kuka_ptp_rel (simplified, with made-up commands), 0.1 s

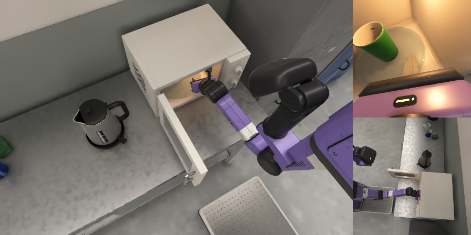R joints -8 6 -2 97 -16 -58 22, 913 42 69, 73 -11 -67, -15 -99 0, 0. Torso joints 608. Camera 367 467 1048, 37 -22 -90, -48 -88 2

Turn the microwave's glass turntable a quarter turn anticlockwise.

PTP_REL {A1 0.06, A2 0.06, A3 0.04, A4 -0.09, A5 0.07, A6 0.05, A7 -0.10}
